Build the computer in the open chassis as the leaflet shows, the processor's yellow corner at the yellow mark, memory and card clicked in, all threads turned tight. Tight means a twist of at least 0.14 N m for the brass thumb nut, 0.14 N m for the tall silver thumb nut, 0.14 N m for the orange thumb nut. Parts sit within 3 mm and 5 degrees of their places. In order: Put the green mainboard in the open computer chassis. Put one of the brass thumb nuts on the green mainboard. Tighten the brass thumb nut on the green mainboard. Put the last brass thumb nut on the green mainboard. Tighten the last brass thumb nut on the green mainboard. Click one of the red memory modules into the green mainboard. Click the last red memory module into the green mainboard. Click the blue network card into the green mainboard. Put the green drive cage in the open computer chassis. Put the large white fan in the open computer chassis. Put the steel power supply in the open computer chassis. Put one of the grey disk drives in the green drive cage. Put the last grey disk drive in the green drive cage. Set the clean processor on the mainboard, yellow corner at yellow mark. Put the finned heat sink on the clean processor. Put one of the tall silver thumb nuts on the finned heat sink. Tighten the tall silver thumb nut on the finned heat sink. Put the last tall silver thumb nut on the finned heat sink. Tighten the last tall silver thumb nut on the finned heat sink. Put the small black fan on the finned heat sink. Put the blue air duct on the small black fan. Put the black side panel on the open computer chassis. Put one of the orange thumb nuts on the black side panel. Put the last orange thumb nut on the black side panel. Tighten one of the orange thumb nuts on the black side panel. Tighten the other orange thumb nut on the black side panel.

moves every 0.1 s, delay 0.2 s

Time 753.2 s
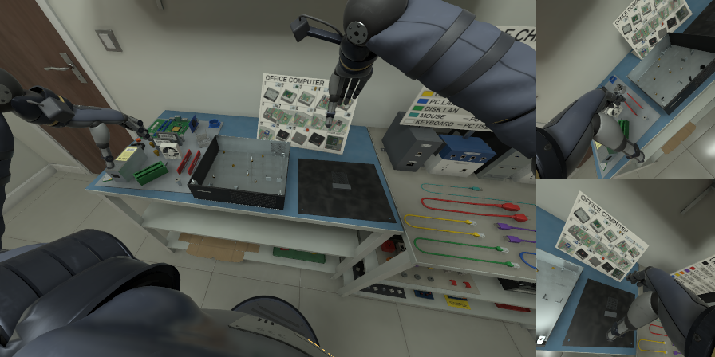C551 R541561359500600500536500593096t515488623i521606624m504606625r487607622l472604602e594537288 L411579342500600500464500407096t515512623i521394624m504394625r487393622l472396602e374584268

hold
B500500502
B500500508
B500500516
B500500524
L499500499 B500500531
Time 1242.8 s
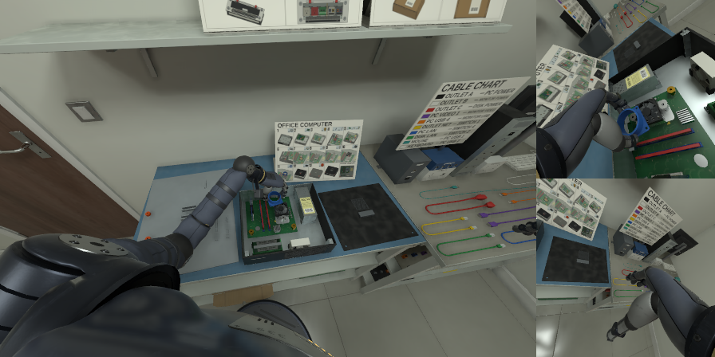C551 R629591280500600500536500593096t515488623i521606624m504606625r487607622l472604602e627552177 L510658356499600500403500476048t515485625i523423626m507423625r490458559l478460554e438628294

L509505493500505500500r500500502l501500502
L503502497500502500500t501495499r500500502
Lt501491499i500504499m500503499r500500501
Lt501487499i499507500m501505499r500500498l500500498
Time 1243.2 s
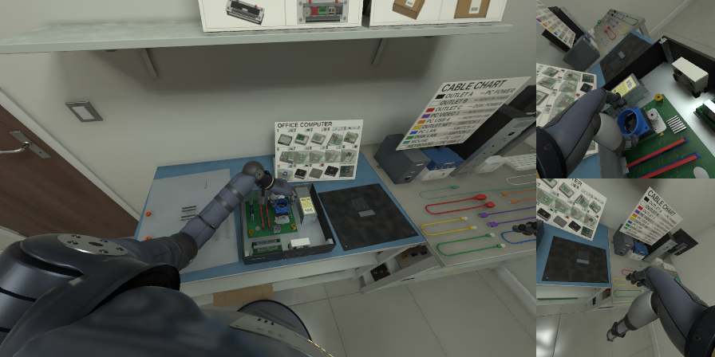C551 R629591280500600500536500593096t515488623i521606624m504606625r487607622l472604602e627552177 L515660352500600501401500486048t515485624i524423625m506422625r490459562l479460556e440628294

Lt501486498i499508499
Lr500500497
Lt500490499i499507499m500504499r500499497l500499498
Lt500493499i499505499m500503499l500499498
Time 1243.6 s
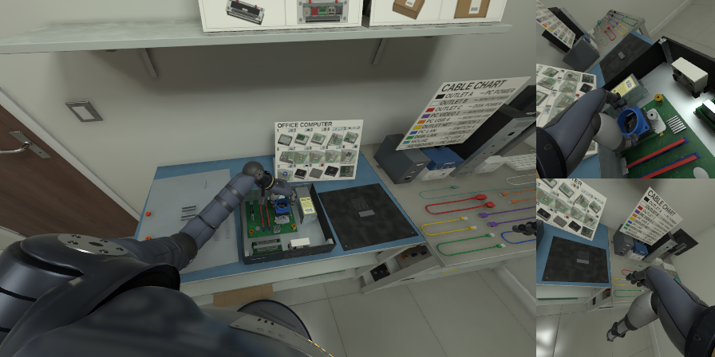C551 R629591280500600500536500593096t515488623i521606624m504606625r487607622l472604602e627552177 L515660352500600501401500486046t515484624i524423625m507423625r490459560l479460554e440628294

Lt500495500m500502500
Lt500496500i500504500m500501500r499500500l500500501
Lr500500501
L500500500500501500500t501493499
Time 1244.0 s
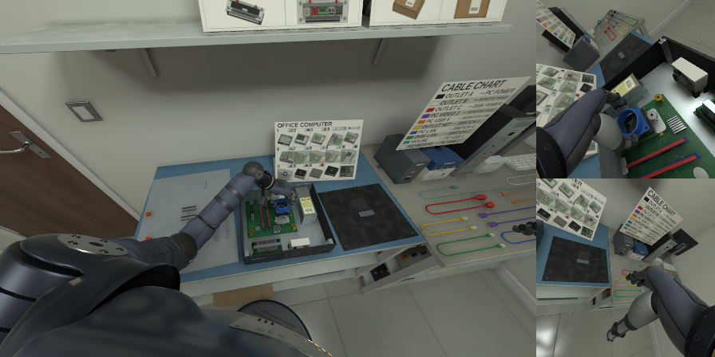C551 R629591280500600500536500593096t515488623i521606624m504606625r487607622l472604602e627552177 L515661353500600500401500486048t515485625i523423625m507423625r490458558l478459553e440628294

L500501499501502501500r500500501
L500502499502502501500t501494500
L499504500502501501500t500496500r500500501
L499505500501501501500l501501501
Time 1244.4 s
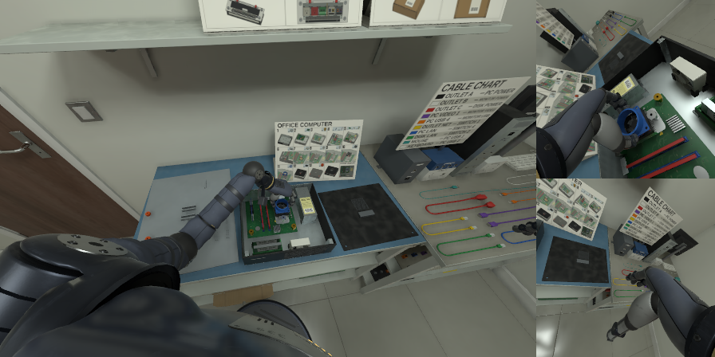C551 R629591280500600500536500593096t515488623i521606624m504606625r487607622l472604602e627552177 L515661352499600502401500488047t515485624i524422626m507422625r490458559l478459554e439628294

L500506500i499503500m500501500r500501501
L500506500r500501502l500501502
L500505500t500497500
L500503500m500501500
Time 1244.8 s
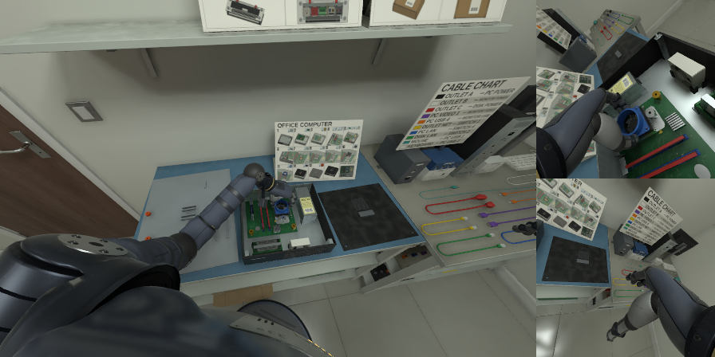C551 R629591280500600500536500593096t515488623i521606624m504606625r487607622l472604602e627552177 L514663352498600503401499489048t515485625i524422626m506422625r490459561l479460555e439629294

Lr500500501
Ll501500501
Lr500500501
Lt501497500r500500501
Li500502500r500500501l500500501
Lr500500501
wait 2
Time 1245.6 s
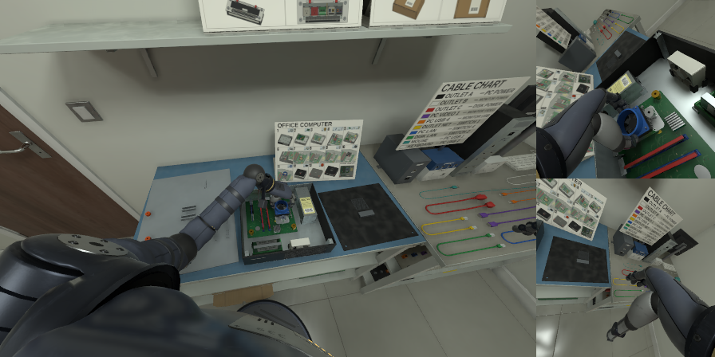C551 R629591280500600500536500593096t515488623i521606624m504606625r487607622l472604602e627552177 L514664352498600503401499489049t515486625i524422626m506422625r490459564l479461557e439629293

Lt500499500i500501500m500500499
Lt500501500i500501500m500501500
Lt500502500i500498500m500498500
Lt500503500i500497500m500497501
Lt500504500i500496500m500495500
L500499500t500507500i500492500m500493500
Lt500505500r500500501l500500501
Li500496500r500500502
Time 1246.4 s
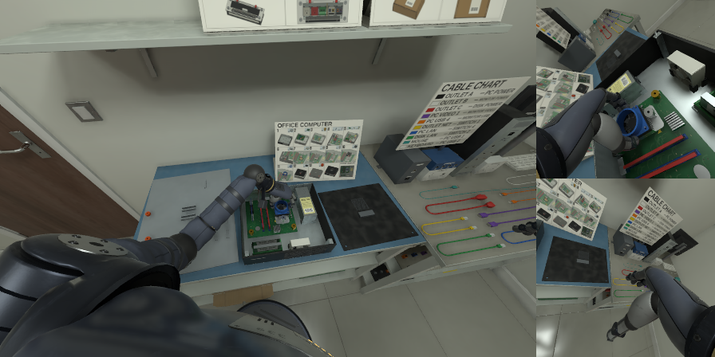C551 R629591280500600500536500593096t515488623i521606624m504606625r487607622l472604602e627552177 L514664352498600503401499489058t515490625i524417626m507417626r490459564l479461557e439629293

Ll500500502
hold
Lr500501501
hold
L500498500t501499500
L500497500
